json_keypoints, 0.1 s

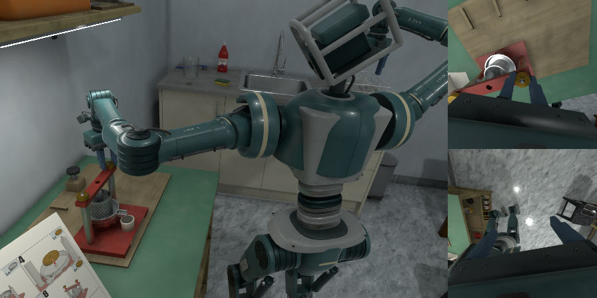R 292 -297 1291, 0 0 -100, 0 -100 0, 110. L 212 615 1007, 0 0 -100, 60 -80 0, 29. Base. Camera -639 503 1533, 84 -26 -49, -25 -97 8
{"right": {"points": [292.2, -296.6, 1411.1, 292.3, -231.6, 1291.1, 292.1, -361.6, 1291.1]}, "left": {"points": [212.3, 615.3, 1127.3, 227.1, 596.1, 1007.3, 197.7, 634.9, 1007.3]}, "base": [0.0, 0.0, 0.000]}

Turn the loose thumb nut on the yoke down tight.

{"right": {"points": [292.0, -297.1, 1411.0, 292.2, -232.1, 1291.0, 292.0, -362.1, 1291.0]}, "left": {"points": [212.3, 615.3, 1129.3, 231.7, 590.1, 1009.3, 193.2, 640.8, 1009.3]}, "base": [-0.1, 0.0, 0.000]}
